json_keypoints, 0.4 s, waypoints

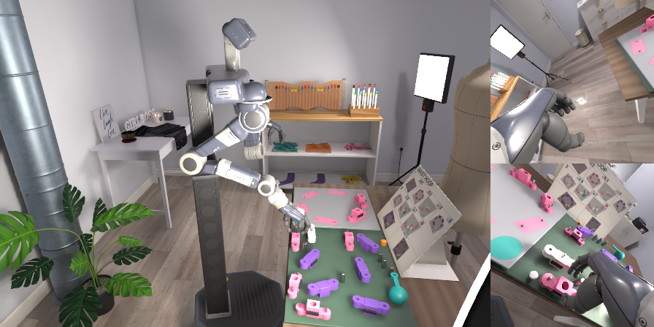R 230 -245 75, 0 1 -100, 95 -30 0, 39, tips 15 21 124, 24 74 125, 6 75 125, -10 40 66, -22 39 59. L 302 471 212, 0 0 -100, -100 -8 0, 49, tips 15 -15 124, 21 -79 125, 4 -79 125, -12 -79 122, -28 -81 109. Base. Camera -83 -1365 849, 10 92 -38, 99 -12 -4
{"right": {"points": [229.6, -245.9, 194.9, 201.7, -236.3, 74.9, 257.8, -253.8, 74.9], "thumb": [15.1, 20.7, 124.0], "index": [23.7, 74.2, 125.1], "middle": [6.1, 74.8, 124.6], "ring": [-9.8, 40.3, 65.7], "little": [-21.5, 39.2, 59.3]}, "left": {"points": [302.4, 471.0, 331.8, 268.2, 468.2, 211.8, 336.5, 473.9, 211.8], "thumb": [15.1, -15.1, 124.3], "index": [21.0, -78.7, 125.4], "middle": [4.1, -78.7, 125.3], "ring": [-12.4, -79.4, 121.6], "little": [-27.6, -81.4, 109.1]}, "base": [0.0, 0.0, 0.000]}

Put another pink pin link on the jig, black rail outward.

{"right": {"points": [230.7, -245.2, 170.9, 201.2, -236.2, 51.1, 258.3, -254.0, 50.7], "thumb": [15.2, 19.4, 124.0], "index": [23.7, 74.1, 125.1], "middle": [6.1, 73.8, 124.6], "ring": [-9.8, 40.4, 66.0], "little": [-21.0, 39.1, 58.4]}, "left": {"points": [303.1, 470.9, 331.7, 268.7, 468.0, 211.8, 337.3, 473.6, 211.7], "thumb": [15.3, -14.7, 124.1], "index": [21.0, -79.0, 125.5], "middle": [4.1, -77.3, 124.9], "ring": [-12.5, -79.2, 121.6], "little": [-27.5, -81.3, 109.1]}}
